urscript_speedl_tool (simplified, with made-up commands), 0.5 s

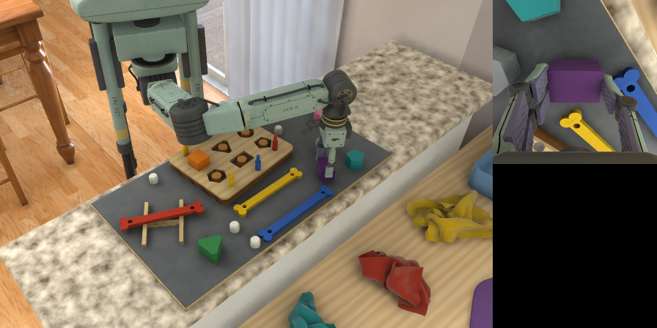R 220 898 978, -1 100 1, 5 1 -100, 57. Base. Camera 954, 0 68 74, 100 0 0

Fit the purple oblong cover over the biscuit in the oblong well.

speedl(in_tool([-0.141, -0.028, -0.132, 0.00, 0.01, 0.53]), a=5)
rq_move(154)
set_base([0.000, 0.000, 0.000])
